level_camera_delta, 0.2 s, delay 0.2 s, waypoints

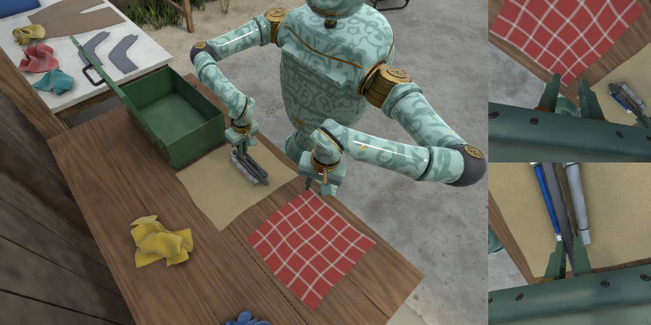R -22 785 634, 0 100 1, -80 0 -61, 12. L 186 665 396, 2 100 0, -93 2 37, 28. Base. Camera 863, -2 81 59, 100 2 0

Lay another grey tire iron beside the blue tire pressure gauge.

R500522498499499500488 L501500501499499500500 B500501500
